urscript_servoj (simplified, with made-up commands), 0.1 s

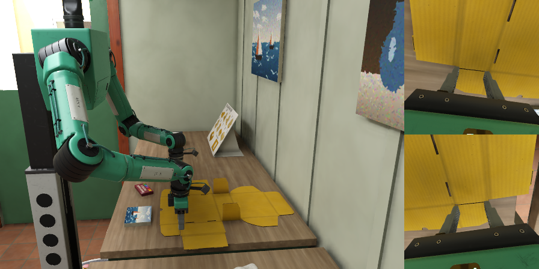R joints 22 51 -59 97 53 -66 38, 445 -310 42, -1 11 -99, 3 -99 -11, 51. L joints 16 13 -51 92 24 -87 52, 438 24 39, 1 -10 -99, 3 -99 10, 50. Torso joints 869. Base. Camera 433 -1350 668, 9 96 -27, 100 -9 -1
right: servoj([0.3881, 0.8930, -1.0226, 1.7003, 0.9312, -1.1579, 0.6686])
right: rq_move(138)
left: servoj([0.2772, 0.2294, -0.8942, 1.6040, 0.4154, -1.5168, 0.9012])
left: rq_move(139)
set_torso([0.869])
set_base([0.000, 0.000, 0.0000])

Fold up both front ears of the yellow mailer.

right: servoj([0.3328, 0.9385, -1.0234, 1.7430, 0.9095, -1.1161, 0.6854])
left: servoj([0.2230, 0.2605, -0.9072, 1.6597, 0.3824, -1.5160, 0.9283])
set_base([0.000, 0.000, -0.0001])
